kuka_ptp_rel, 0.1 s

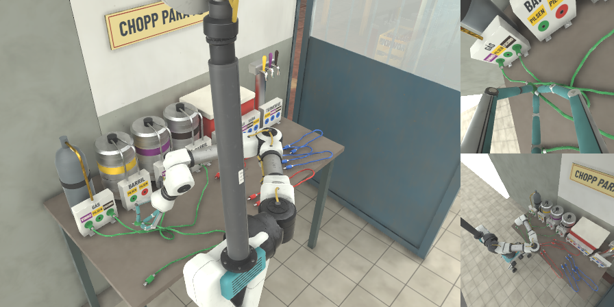R joints 94 50 -87 123 -113 66 43, 538 -44 892, 46 31 -83, -69 -47 -56, 12, tips 0 -18 198, 9 3 198, -11 3 198. Torso joints 269. Base. Camera -385 424 1973, 56 -56 -61, -70 -71 1

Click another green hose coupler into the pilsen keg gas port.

PTP_REL {A1 -0.15, A2 -0.76, A3 0.17, A4 -0.69, A5 -1.74, A6 2.18, A7 4.49}
GRIP(0.0)
